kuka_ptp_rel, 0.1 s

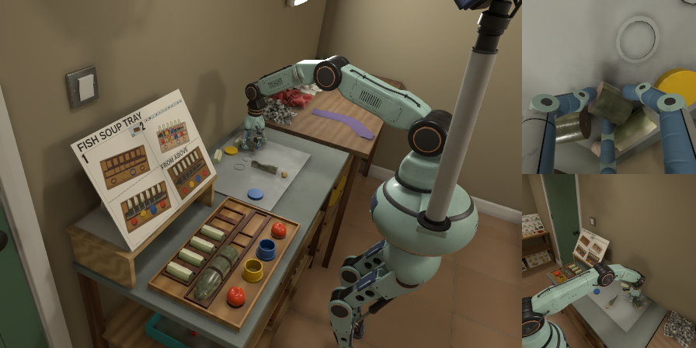R joints 14 66 52 2 55 -25, 634 -167 34, 1 -1 -100, 98 18 0, 39, tips 0 -25 146, 25 13 147, -26 13 146. Torso joints 291. Base. Camera 94 1201 885, 27 -78 -56, -91 -40 11

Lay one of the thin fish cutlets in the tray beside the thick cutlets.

GRIP(24.2)
